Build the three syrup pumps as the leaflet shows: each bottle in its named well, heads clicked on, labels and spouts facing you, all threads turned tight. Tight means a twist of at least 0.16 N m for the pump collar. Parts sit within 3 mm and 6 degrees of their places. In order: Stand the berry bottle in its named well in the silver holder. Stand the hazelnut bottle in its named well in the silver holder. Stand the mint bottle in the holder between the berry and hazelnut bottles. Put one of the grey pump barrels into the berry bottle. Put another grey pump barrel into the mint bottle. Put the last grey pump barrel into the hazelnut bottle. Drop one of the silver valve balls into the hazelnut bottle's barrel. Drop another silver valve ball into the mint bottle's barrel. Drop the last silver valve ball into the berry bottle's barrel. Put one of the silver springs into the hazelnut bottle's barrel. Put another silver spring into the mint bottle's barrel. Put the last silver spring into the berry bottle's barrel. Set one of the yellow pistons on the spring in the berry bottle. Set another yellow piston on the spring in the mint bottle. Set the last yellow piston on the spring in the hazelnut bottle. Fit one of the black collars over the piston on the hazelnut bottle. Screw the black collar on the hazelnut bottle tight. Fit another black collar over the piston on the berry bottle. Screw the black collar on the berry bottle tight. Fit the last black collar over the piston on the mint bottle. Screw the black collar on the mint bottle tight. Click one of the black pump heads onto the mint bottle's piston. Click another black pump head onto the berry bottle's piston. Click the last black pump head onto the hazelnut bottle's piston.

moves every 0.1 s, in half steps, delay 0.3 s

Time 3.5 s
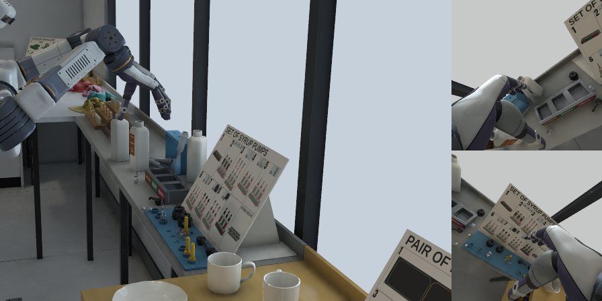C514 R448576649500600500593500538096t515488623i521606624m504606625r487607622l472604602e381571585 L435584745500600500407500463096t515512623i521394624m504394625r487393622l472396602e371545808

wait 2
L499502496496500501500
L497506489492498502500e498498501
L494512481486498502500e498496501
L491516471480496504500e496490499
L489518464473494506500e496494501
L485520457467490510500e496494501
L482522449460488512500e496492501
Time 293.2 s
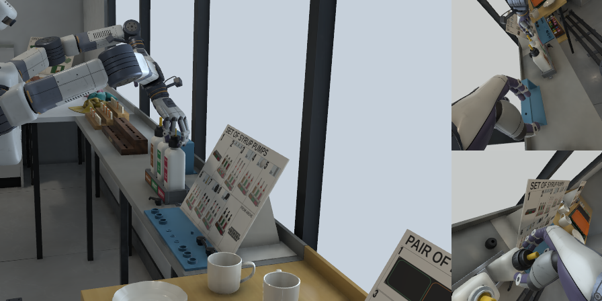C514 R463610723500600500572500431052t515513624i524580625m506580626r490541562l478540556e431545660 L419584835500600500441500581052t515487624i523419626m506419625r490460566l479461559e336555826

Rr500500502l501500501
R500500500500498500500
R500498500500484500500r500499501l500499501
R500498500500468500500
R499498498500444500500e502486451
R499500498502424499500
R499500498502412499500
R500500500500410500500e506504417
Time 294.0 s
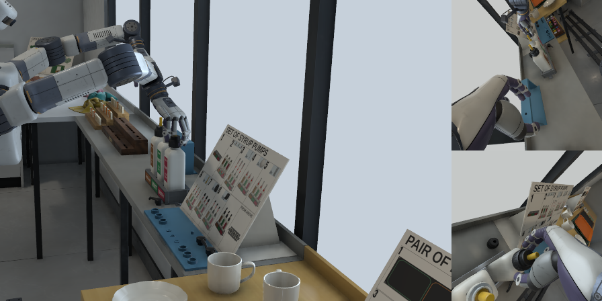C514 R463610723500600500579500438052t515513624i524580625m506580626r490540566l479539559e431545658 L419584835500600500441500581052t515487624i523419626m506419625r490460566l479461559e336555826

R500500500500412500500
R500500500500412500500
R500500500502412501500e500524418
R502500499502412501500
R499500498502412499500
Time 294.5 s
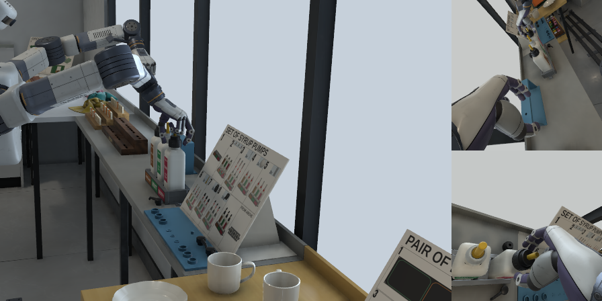C514 R463610723500600500600500497052t515513624i524580625m506580626r490540566l479539559e432544640 L419584835500600500441500581052t515487624i523419626m506419625r490460566l479461559e336554826

R500500500502410499500
R502500499502412499500
R504500499502412501500
R502500499501410502500e508544493
R502500499500410500500
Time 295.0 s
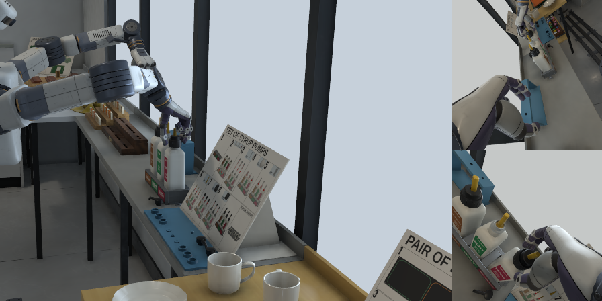C514 R462610723500600500575500566052t515513624i524580625m506580626r490540566l479539559e433552623 L419584835500600500441500581052t515487624i523419626m506419625r490460566l479461559e336555826

R501500502502410499500
R500502500502410499500
R500502500500410500500
R500502500500410500500e515524569
R501500502500410500500
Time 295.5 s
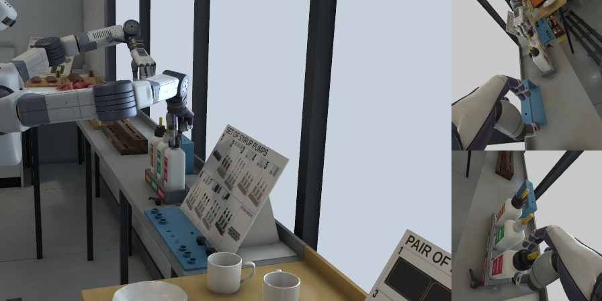C514 R463610723500600500502500600052t515513624i524580625m506580626r490540566l479539559e435563623 L419584835500600500441500581052t515487624i523419626m506419625r490460566l479461559e336555826

R501500502500412500500
R501500502500426500500
R500502500499446498500
R500500500499470498500
hold
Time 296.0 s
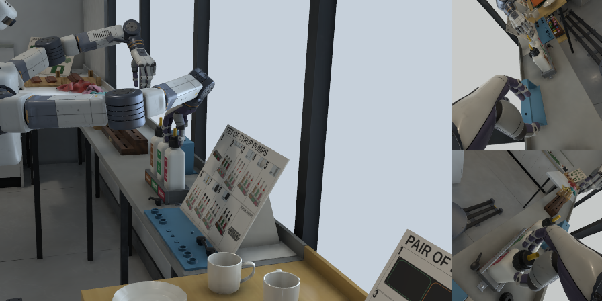C514 R463610723499600501439499579052t515513624i524580625m506580626r490540566l479539559e439570639 L419584835500600500441500581052t515487624i523419626m506419625r490460566l479461559e336555826

hold
hold
hold
Rt500512500i500488500m500488500
Rt501510499i499495500m500495499r500500499
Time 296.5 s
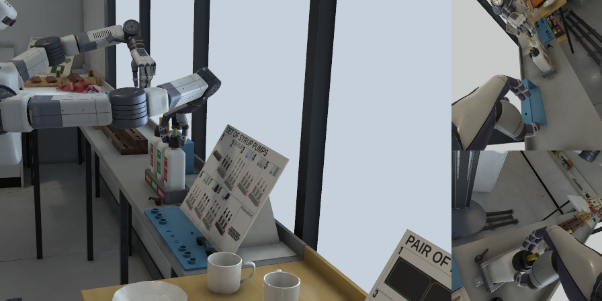C514 R463610723500600501417499555052t515513624i524580625m506580626r490540566l479539559e439571648 L419584835500600500441500581052t515487624i523419626m506419625r490460566l479461559e336555826

Rt500503500i499497500m500497500r500501500
Rt500504499i499496499m500496499
Rt502521495i499487498m500487497r500500498l500501498
Rt504536487i498480495m499481493r500500497l501500497
Rt504540484i498480494m499480492l501501497
Ri498479494m499480492r500500497l501501498
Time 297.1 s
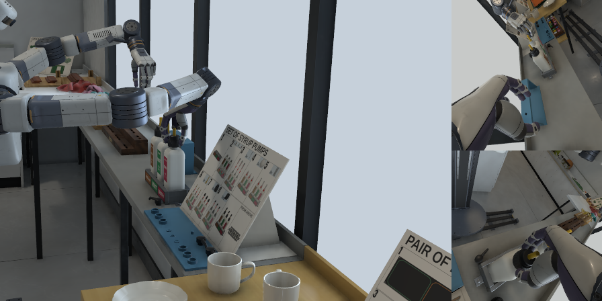C514 R463610723500600501417499555038t515521624i523573625m506573625r490541566l479539559e439571648 L419584835500600500441500581052t515487624i523419626m506419625r490460566l479461559e336555826

R499502498500508500500t503534488i498481495m500482494r500500497l501500498
R500504500500522500500t502527492i499486496m500486495r500500497l500500498e500494473
R500506500498546501500t502519495i499490498m500490497r500500497l500500498
R500506500498568501500t502517496i499492498m500491497l500500498
R501504498500584500500t502517496r500501497l500501498
